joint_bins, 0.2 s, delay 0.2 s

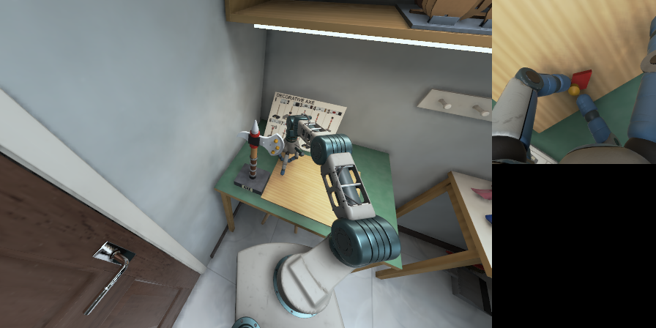R joints 60 -68 65 51 1 64 -64, 664 -74 35, 0 -1 -100, 31 95 -1, 19, tips 0 -19 157, 113 0 147, 0 18 157, -113 0 147. Torso joints 577. Base. Camera 17 163 764, 64 0 -77, 0 -100 0

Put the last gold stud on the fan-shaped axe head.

129 127 128 129 128 127 128 24 128 132 128 130 128 127 128 124 128 126 128 127 128 128 128 128
